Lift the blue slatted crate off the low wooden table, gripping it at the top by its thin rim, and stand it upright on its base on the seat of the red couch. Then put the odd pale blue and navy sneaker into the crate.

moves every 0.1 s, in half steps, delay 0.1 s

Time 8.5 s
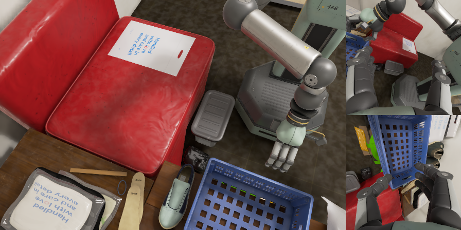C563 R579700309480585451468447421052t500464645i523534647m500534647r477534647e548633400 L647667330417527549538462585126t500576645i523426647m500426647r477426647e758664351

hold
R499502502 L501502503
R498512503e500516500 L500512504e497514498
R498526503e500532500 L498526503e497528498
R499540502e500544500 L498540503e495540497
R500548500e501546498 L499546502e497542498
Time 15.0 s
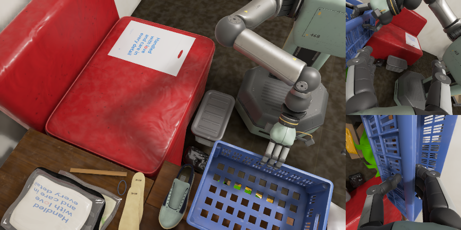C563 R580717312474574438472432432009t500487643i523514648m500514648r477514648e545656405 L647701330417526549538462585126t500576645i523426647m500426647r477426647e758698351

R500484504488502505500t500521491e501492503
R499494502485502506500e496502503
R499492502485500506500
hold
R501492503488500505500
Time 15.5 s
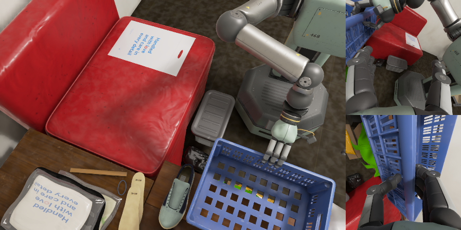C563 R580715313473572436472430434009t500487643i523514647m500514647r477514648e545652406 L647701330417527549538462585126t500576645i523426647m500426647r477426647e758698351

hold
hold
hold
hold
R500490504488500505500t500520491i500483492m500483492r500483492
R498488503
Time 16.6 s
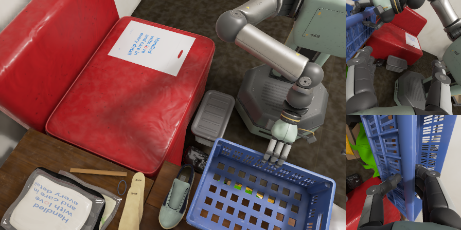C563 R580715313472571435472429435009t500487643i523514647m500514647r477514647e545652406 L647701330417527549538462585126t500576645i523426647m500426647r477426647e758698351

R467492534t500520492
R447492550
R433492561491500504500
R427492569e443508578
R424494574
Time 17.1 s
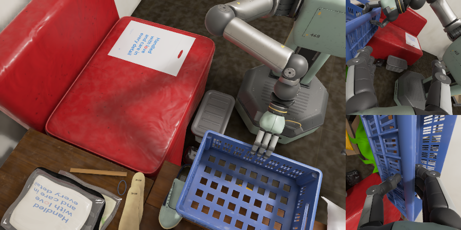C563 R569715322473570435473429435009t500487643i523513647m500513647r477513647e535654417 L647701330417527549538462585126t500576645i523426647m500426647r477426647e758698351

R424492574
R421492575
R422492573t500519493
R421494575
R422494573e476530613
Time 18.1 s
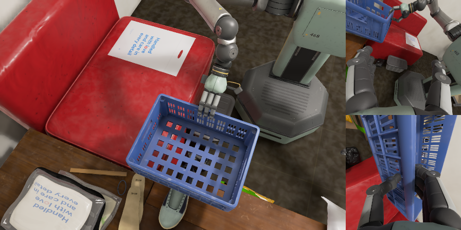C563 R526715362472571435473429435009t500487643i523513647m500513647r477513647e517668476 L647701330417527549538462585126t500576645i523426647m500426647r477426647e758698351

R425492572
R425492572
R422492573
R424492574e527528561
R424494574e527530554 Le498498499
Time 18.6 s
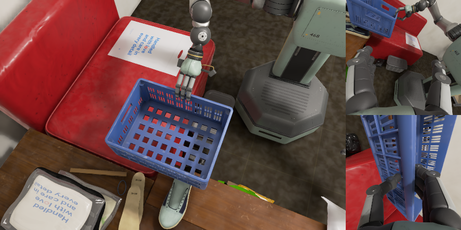C563 R504715382473571435473429435009t500487643i523513647m500513647r477513647e523677501 L647701330417527549538462585126t500576645i523426647m500426647r477426647e758698351

R425494572e529526546
R423488572e528518541
R423496576e525522537
R426496575e518514529
R423494576e512510520
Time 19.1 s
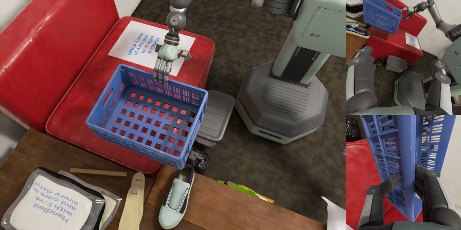C563 R482716402473571435473430434009t500486644i523513647m500513647r477513647e530683513 L647701330417527549538462585126t500576645i523426647m500426647r477426647e758697351

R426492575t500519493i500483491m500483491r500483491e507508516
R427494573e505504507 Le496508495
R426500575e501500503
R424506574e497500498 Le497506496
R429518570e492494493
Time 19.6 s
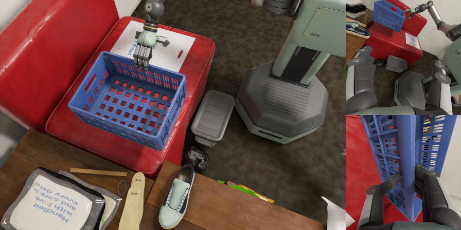C563 R460717422474571435473430434009t500486644i523513647m500513647r477513647e532684517 L647701330417527549538462585126t500576645i523426647m500426647r477426647e758697351

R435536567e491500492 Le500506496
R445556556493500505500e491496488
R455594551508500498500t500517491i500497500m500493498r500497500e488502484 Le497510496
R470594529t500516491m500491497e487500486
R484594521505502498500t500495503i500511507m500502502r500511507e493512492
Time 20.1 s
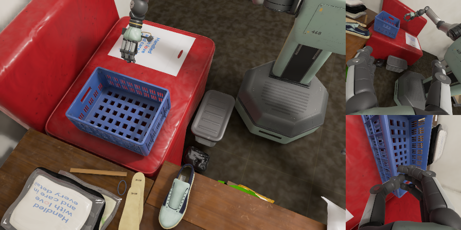C563 R442730437474570434474429435000t500496641i523497639m500508644r477497639e530682514 L647700330417527549538463585126t500576645i523426647m500426647r477426647e758697351

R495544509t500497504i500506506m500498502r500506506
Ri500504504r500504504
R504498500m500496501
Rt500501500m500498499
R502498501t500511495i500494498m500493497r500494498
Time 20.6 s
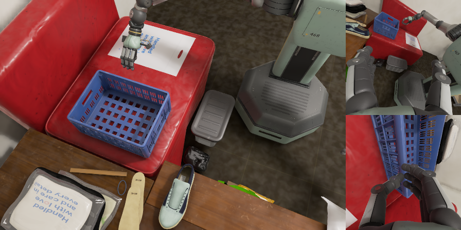C563 R440743440474572436473431433000t500493645i523505646m500509648r477505646e529683513 L647701330417527549538462585126t500576645i523426647m500426647r477426647e758699351

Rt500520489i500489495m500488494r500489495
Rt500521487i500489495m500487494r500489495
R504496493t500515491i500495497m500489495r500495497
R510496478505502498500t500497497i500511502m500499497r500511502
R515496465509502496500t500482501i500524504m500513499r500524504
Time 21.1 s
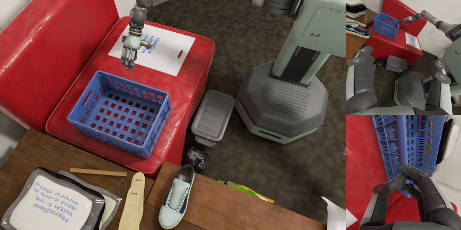C563 R440743439474572436473431433000t500500642i523495642m500511648r477495642e529683513 L647701330417527549538462585126t500576645i523426647m500426647r477426647e758699351

R516494459509502496500t500470502i500530504r500530504
R515494460509504496500t500473503m500518501
R515494469509502496500i500516501r500516501
R510494478505502498500m500507500
hold
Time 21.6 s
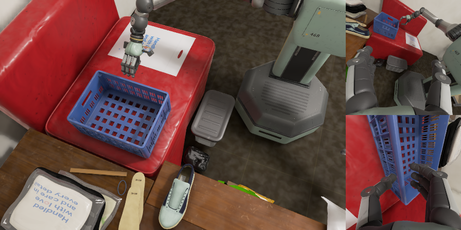C563 R444742429475578443469438428036t500473644i523525646m500527647r477525646e526681508 L647701330417527549538462585126t500576645i523426647m500426647r477426647e758699351

R503498499500500500500m500500499
Rm500499500
hold
hold
hold
R503498499
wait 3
R501512498
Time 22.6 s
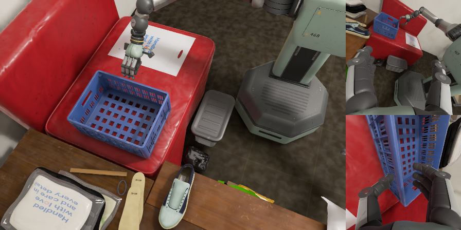C563 R445743428475579444468438428042t500469644i523529646m500529647r477529646e526681508 L647701330417527549538462585126t500576645i523426647m500426647r477426647e758699351

R500528496
R497538494
R498546492
R498544492
R498538495
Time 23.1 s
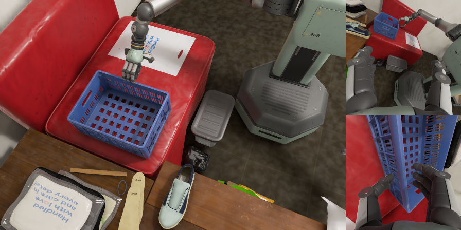C563 R444751427475579444468439428042t500469644i523529646m500529647r477529646e525681506 L647701330417527549538462585126t500576645i523426647m500426647r477426647e758699351

R497530496
R499520497
R501508498
hold
hold
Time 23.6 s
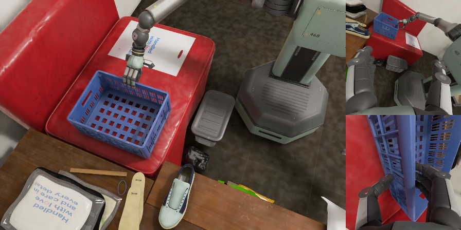C563 R443759425475579444468438428042t500469644i523529646m500529647r477529646e524681503 L647701330417527549538462585126t500576645i523426647m500426647r477426647e758699351

Rt500501500i500499500m500498500r500499500
Rt500504500i500495500m500495500r500495500
Rm500495500
Rt500504500m500495500
Rt500504500i500495500m500495500r500495500
Rt500504500m500495500
Rt500504500i500496500m500495500r500496500
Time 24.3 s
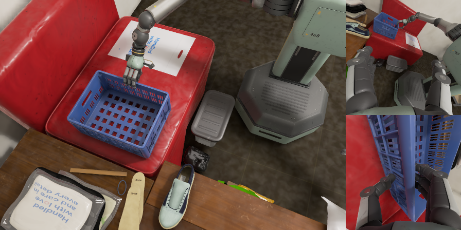C563 R443759425475579444468438428032t500473644i523524646m500523647r477524646e524681503 L647701330417527549538462585126t500576645i523426647m500426647r477426647e758699351

Rt500504500i500496500m500495500r500496500
Rt500504500i500496500m500495500r500496500
Rt500504501i500496500m500495500r500496500
Rt500504500i500496500m500500499r500495500
Rt500504500i500496500r500495500
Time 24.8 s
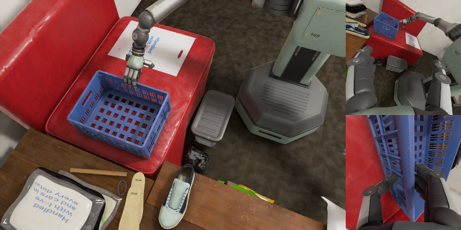C563 R443759425475579444468438428020t500479644i523518646m500517647r477518646e524681503 L647701330417527549538462585126t500576645i523426647m500426647r477426647e758699351

Rt500505500i500496500m500502500r500495500
Ri500496500r500501500
Rt500504500i500496500
Rt500505500i500495500r500502500
Rt500504498i500498499m500497499r500496499
Rt500512494i500493496m500492497r500490497
Rt500520489i500488494m500488495r500486495
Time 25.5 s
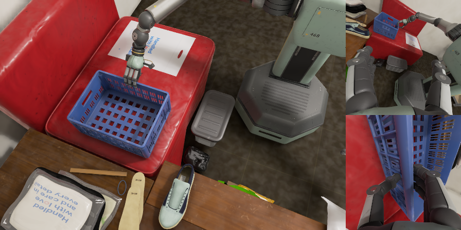C563 R443759425475579444468438428015t500485645i523513647m500518647r477516647e524681503 L647701330417527549538462585126t500576645i523426647m500426647r477426647e758699351

Rt500521489i500486494m500489496r500486495
R502494501
R502482501495500502500r500487495
R502466505490500506500
R499452518484500507500i500487494
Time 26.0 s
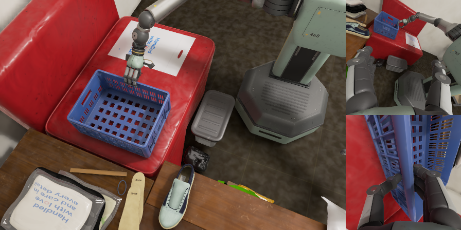C563 R443758425475578443468437429008t500488643i523512646m500514646r477514647e524681504 L647701330417527549538462585126t500576645i523426647m500426647r477426647e758699351

R496446532484498507500e522518538
R493458549t500518491i500484493m500488495r500484493e519514531
R491472557
R490492559494498503500
R491512552494498503500
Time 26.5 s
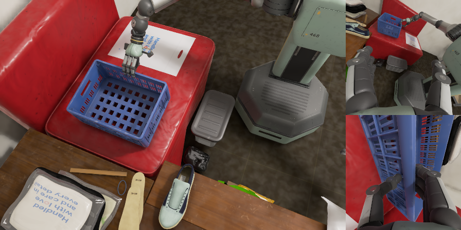C563 R441751437474575439471434431010t500488642i523514647m500516647r477515647e528683511 L647701330417527549538462585126t500576645i523426647m500426647r477426647e758698351

R495526534494500503500
R497530517
R501526507
R503520504
hold
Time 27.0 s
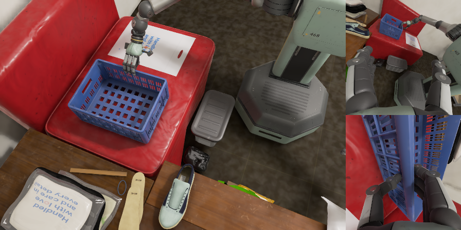C563 R440759443474574438471433432008t500487642i523512647m500514646r477513647e529683512 L647701330417527549538462585126t500576645i523426647m500426647r477426647e758698351

R503502499t500518493m500490496r500487494
hold
hold
R500500500t500514495i500489495m500493497r500490496
R500498500t500505499i500496499m500497499r500496499
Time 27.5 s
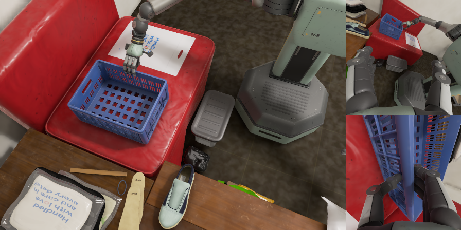C563 R440760443474574438471432432008t500488643i523512647m500514646r477513647e529684512 L647701330417527549538462585126t500576645i523426647m500426647r477426647e758698351

R502496501t500499500i500500499m500500499r500500499
R502494501i500501500m500501500r500500499
R502492501t500499499r500500499
R502490501t500499500r500501500
R502490501t500497500i500502500m500503500r500502500
R502488501t500492501i500509500m500508500r500508500
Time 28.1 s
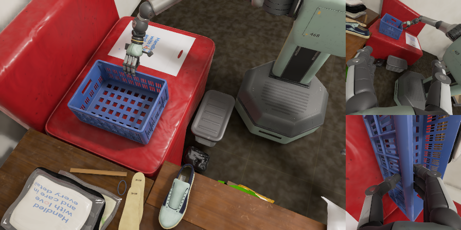C563 R440759443474573437471432433013t500484643i523514647m500516646r477516647e529684512 L647701330417527549538462585126t500576645i523426647m500426647r477426647e758698351

R503478502t500486501i500513499m500511500r500511500
R504464505t500482501i500514500m500512501r500513500
R504444505t500484501i500513500m500512501r500512500
R507428504t500486501i500512500m500512500r500512500
R513414493499502497500t500488501i500512500m500512500r500512500
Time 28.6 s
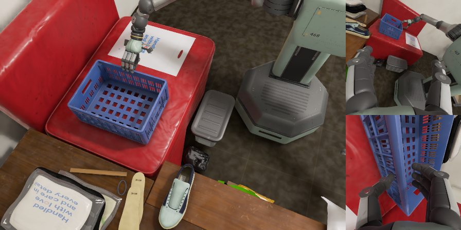C563 R440751443473573437472432433042t500469645i523528647m500528647r477529647e530683514 L647701330417527549538462585126t500576645i523426647m500426647r477426647e758698351

R522408478498506495500t500488500i500512500m500513500r500512500e500496504
R533428450497514489500t500488500i500512500m500513500r500512500e498504499
R544454426494518485500t500487500i500512500m500513500r500512500e496506495
R549478413495520484500t500487500i500512500m500512500r500512500e492502489
R550490407495522484500t500487500i500513500m500512500r500512500e487502481
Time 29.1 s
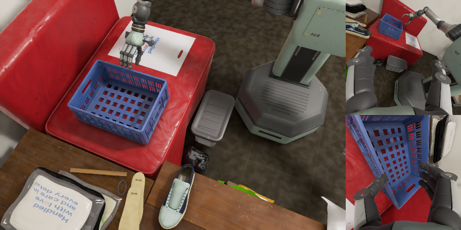C563 R448731431473574438458433438080t500451645i523547647m500548647r477547647e530682515 L647701330417527549538462585126t500576645i523426647m500426647r477426647e758698351

R549496408494524483500t500487499i500512499m500512499r500512499
R550494407494524483500t500487499i500512499m500512499r500512499
R550496411495522481500t500489500i500512499m500512499r500512499
R549496408495522481500t500491501i500509501m500510500r500510500
R549496408494524483500t500494500i500507500r500507500
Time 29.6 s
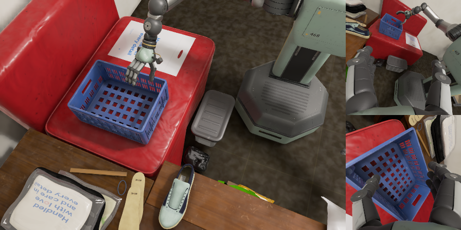C563 R460731408472576441437439451112t500435645i523563646m500564647r477563647e527681509 L647701330417527549538462585126t500576645i523426647m500426647r477426647e758698351

R552496408494524483500t500495499
R551496409495524481500t500497499
R548494410495524481500
R549494408495526481500
R552496408494526483500
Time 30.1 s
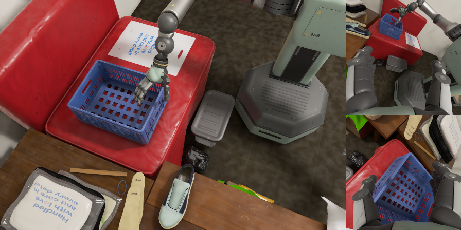C563 R473731383473578443419450470125t500428645i523570647m500571647r477571647e520676493 L647701330417527549538462585126t500576645i523426647m500426647r477426647e758698351

R550496411494524483500
R548494410494524483500e490472412
R548496410495524481500
R547492412494522483500
R539498435496518486500e500516431
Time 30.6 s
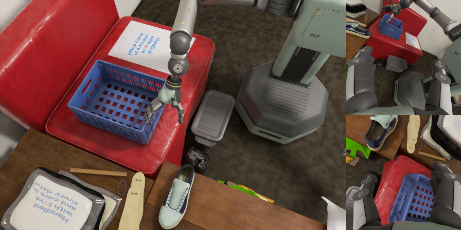C563 R487730358473580446407464494126t500427644i523570647m500571647r477571647e516669470 L647701330417527549538462585126t500576645i523426647m500426647r477426647e758699351

R527496456498512492500e500546447
R519500470497508494500e501560457 Le495502497
R519498467497508494500e506562457
R518498469497508494500e510554450
R523498460497510494500e515560440
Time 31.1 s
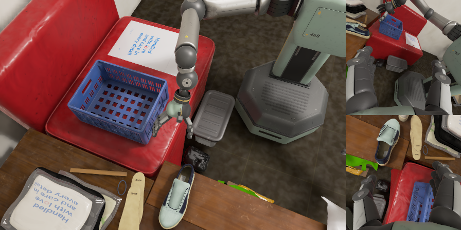C563 R494730344474581447404473506126t500427644i523570646m500571647r477571647e517680455 L647700330417527549538462585126t500576645i523426647m500426647r477426647e758699351

R529496445496514491500e527572419
R534500436497516489500e540574403
R536512428496518486500e550562399
R536522419495520484500e554544404
R530538418494520485500
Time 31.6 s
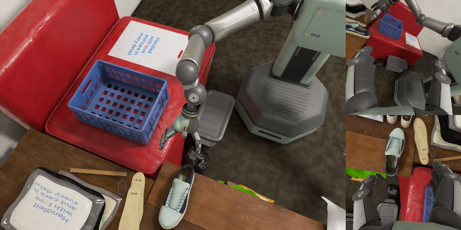C563 R501732329476582448403484519126t500427644i523570646m500571647r477571647e525697434 L647701330417527549538462585126t500576645i523426647m500426647r477426647e757699351

R521552422495520488500
R507558435494518490500e543528448
R499560449495514493500e542536457
R495558465497510494500e535532471
R491546472496506495500e527522481
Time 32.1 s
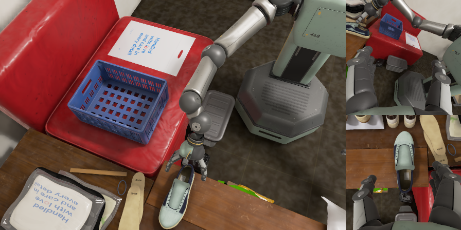C563 R506747309478583449407497536126t500427644i523570646m500571647r477571647e537705417 L647701330417527549538462585126t500576645i523426647m500426647r477426647e758699351

R490538481497504498500e519514486
R493530487498504499500
R494516494
hold
hold
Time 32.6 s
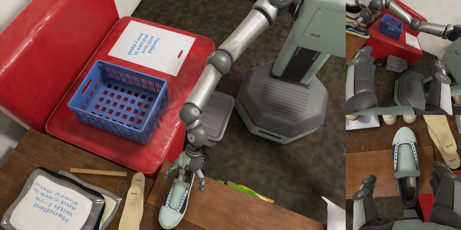C563 R504757304478583449408500540126t500427644i523570646m500571647r477571647e542708413 L647701330417527549538462585126t500576645i523426647m500426647r477426647e758699351

hold
R502498501
hold
R500502500t500504500i500497500m500498500r500497500
R496516495t500508500i500494500m500494500r500494500
R490532490t500510500i500491500m500491500r500491500
R486548485t500511500i500490500m500490500r500490500
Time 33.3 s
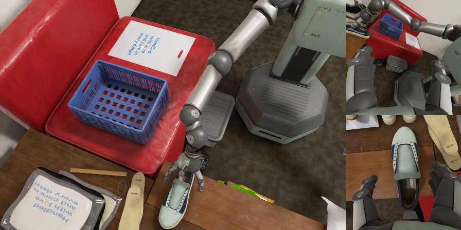C563 R503760303478583449408500540117t500432645i523566647m500567647r477566647e542708413 L647701330417527549538462585126t500576645i523426647m500426647r477426647e758699351

R485552482t500508500i500495500m500495500r500495500
R486548483i500495500m500496500r500496500
R489540487t500499500m500496500r500496500
R491530491t500499500
R495522497499500502500t500501500r500498500
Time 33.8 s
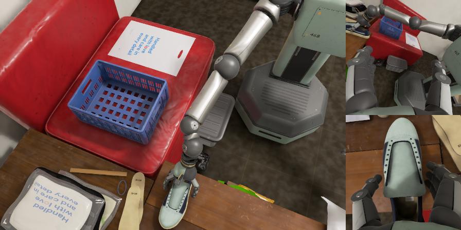C563 R499774298478583449408500539100t500440645i523557647m500557647r477557647e550702402 L647701330417527549538462585126t500576645i523426647m500426647r477426647e758699351

R499510502i500498500r500499500
Rt500499500i500499500m500501500
Rt500501500m500501500
Ri500501500m500500499r500501500
Rt500502500m500499500r500499500
Rr500499500
R502496505r500499500
R502496508
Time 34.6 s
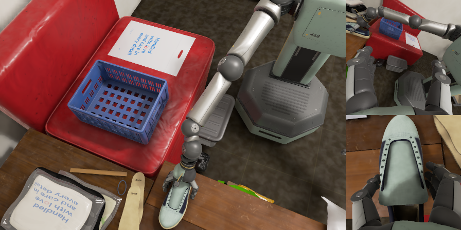C563 R499775297478583449408500539097t500442645i523556647m500556647r477556647e551701401 L647701330417527549538462585126t500576645i523426647m500426647r477426647e758699351

hold
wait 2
Rt500502500i500498500m500498500r500498500
Rt500505500i500495500m500495500r500495500
hold
Ri500495500m500495500r500495500
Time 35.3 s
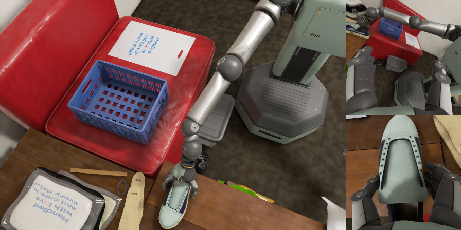C563 R499775298478583449408500539093t500443645i523555647m500554647r477554647e551702402 L647701330417527549538462585126t500576645i523426647m500426647r477426647e758699351

Rt500503500i500495500m500495500r500495500
Ri500495500m500495500r500495500
Rt500503500i500495500m500495500r500495500
Rt500503500i500495500m500495500r500495500
Rt500504500i500495500m500495500r500495500
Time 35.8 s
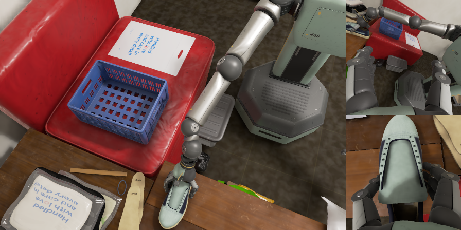C563 R499775298478583449408500539082t500447645i523548647m500547647r477547647e551702402 L647701330417527549538462585126t500576645i523426647m500426647r477426647e758699351

Rt500504500i500495500m500495500r500495500
Rt500501500i500499500m500495500r500495500
Rm500500499r500495500
Rm500501500r500495500
Rm500501500r500495500
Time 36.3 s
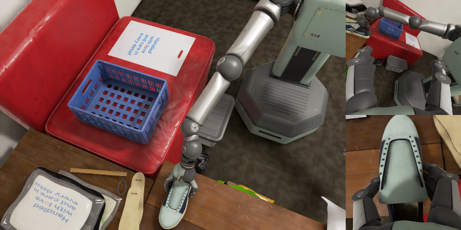C563 R499775298478583449408500540077t500449645i523545647m500543646r477540647e551702402 L647701330417527549538462585126t500576645i523426647m500426647r477426647e758699351

Rt500504500m500499500r500499500
Rt500515500i500494500m500493500r500495500
Rt500525497i500488499m500488499r500490498
Rt500530496i500485499m500485499r500486498
R502494505i500485499r500485498
R502476508t500528495i500483498m500484498r500483497
R505452512m500484498
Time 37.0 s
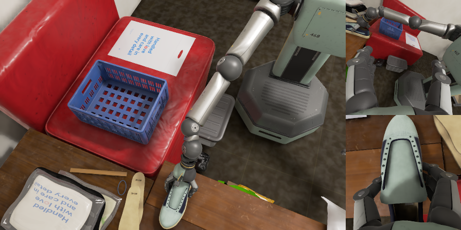C563 R499775298478583449408500539069t500455645i523543647m500541647r477538647e550703402 L647701330417527549538462585126t500576645i523426647m500426647r477426647e758699351

R506428517
R510414519
R510414519
R509418517
R506432515
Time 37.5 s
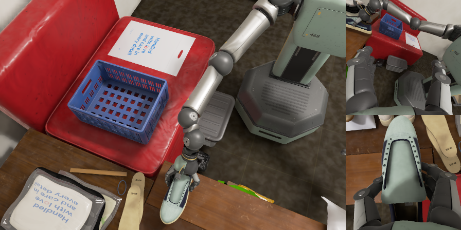C563 R501758302477583449408499540066t500456645i523541647m500539647r477536646e543706411 L647701330417527549538462585126t500576645i523426647m500426647r477426647e758699351

R503446511
R503470506
R503488504
hold
hold
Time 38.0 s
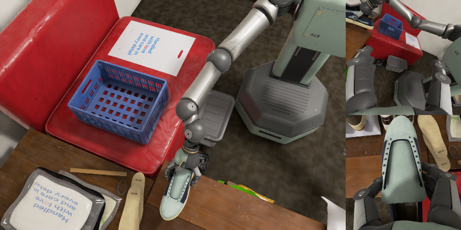C563 R501748304478583449408500540066t500456645i523541647m500539647r477536646e541704412 L647701330417527549538462585126t500576645i523426647m500426647r477426647e758699351

hold
R502494501
R503494499
R503496499
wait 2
R500492504
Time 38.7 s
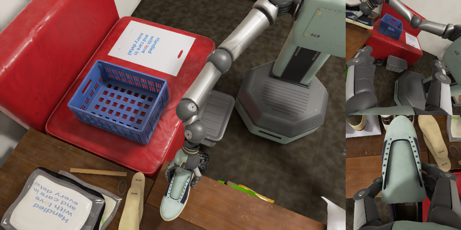C563 R501748303478583449408500539066t500456645i523541647m500539647r477536646e541703411 L647701330417527549538462585126t500576645i523426647m500426647r477426647e758699351

R490484517498504499500
R480476535498510499500
R471466552500514500500e489520524
R461458565499518502500e495532525
R454456577500520500500e499534522
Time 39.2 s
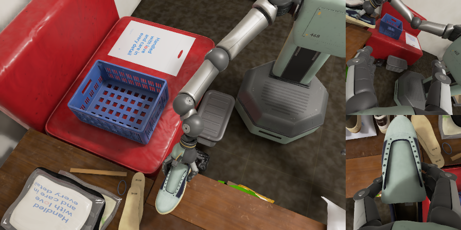C563 R497744310475583450411500545066t500456645i523541647m500539647r477536646e539706415 L647701330417527549538462585126t500576645i523426647m500426647r477426647e758699351

R450456584500522500500e506532515
R448460585500524500500e511534509
R447464587500524500500e517532503
R447470587500524500500e520528497
R445474590500526500500e522530498
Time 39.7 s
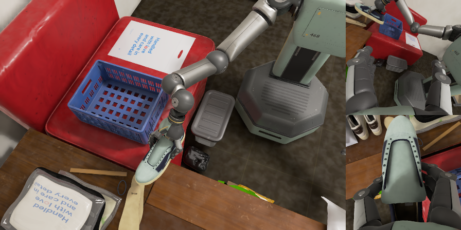C563 R483733332465583456423500563066t500456645i523541647m500539647r477536646e541715419 L647701330417527549538462585126t500576645i523426647m500426647r477426647e758699351

R446480591500526500500e519532504
R445484593502526501500e510530515
R443488594502526501500e497524526
R444488592500526500500
R444488592500528500500
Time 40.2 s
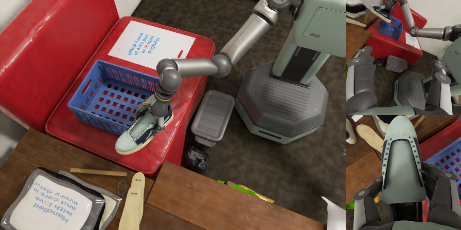C563 R467729357455583466440500580066t500456645i523541647m500539647r477536646e545722421 L647701330417527549538462585126t500576645i523426647m500426647r477426647e758699351

R444488592499528502500
R443490594501526503500
R444490592502526501500
R445492590500526500500
R445496590499526502500
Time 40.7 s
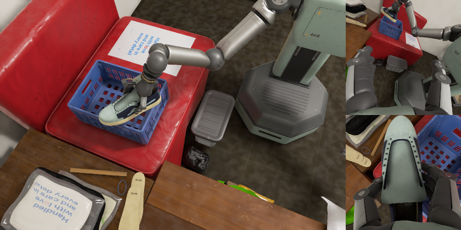C563 R450728383449583479462500592066t500456645i523541647m500539647r477536646e539723432 L647701330417527549538462585126t500576645i523426647m500426647r477426647e758699351

R446510589499526502500
R449528583500524500500
R459556569500518500500
R471578552501514503500e502530570
R484594532501508503500e514538561
